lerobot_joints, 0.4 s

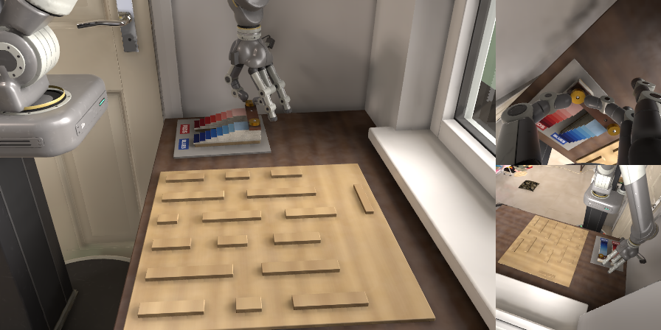R joints -1 36 39 108 -43 53 80, 499 285 74, 0 3 -100, 78 -62 -2, 20, tips 0 -23 159, 30 101 174, 0 20 160, -30 99 174. Torso joints 653. Camera 549 -877 548, -5 86 -50, 100 4 -2
{"j1.pos": -1.4, "j2.pos": 35.7, "j3.pos": 38.8, "j4.pos": 108.0, "j5.pos": -42.8, "j6.pos": 53.1, "j7.pos": 79.6, "grip.pos": 13, "thumb_x.pos": 0.0, "thumb_y.pos": -23.3, "thumb_z.pos": 158.6, "index_x.pos": 30.3, "index_y.pos": 101.0, "index_z.pos": 173.7, "middle_x.pos": 0.0, "middle_y.pos": 19.7, "middle_z.pos": 160.3, "ring_x.pos": -30.3, "ring_y.pos": 99.5, "ring_z.pos": 174.1, "t1.pos": 652.7}

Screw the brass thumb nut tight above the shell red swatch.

{"j1.pos": 4.1, "j2.pos": 39.1, "j3.pos": 46.6, "j4.pos": 108.0, "j5.pos": -51.2, "j6.pos": 56.0, "j7.pos": 42.7, "grip.pos": 17, "thumb_x.pos": 0.0, "thumb_y.pos": -26.3, "thumb_z.pos": 158.7, "index_x.pos": 30.3, "index_y.pos": 114.4, "index_z.pos": 165.3, "middle_x.pos": 0.0, "middle_y.pos": 22.7, "middle_z.pos": 160.3, "ring_x.pos": -30.3, "ring_y.pos": 113.7, "ring_z.pos": 165.3, "t1.pos": 653.8}
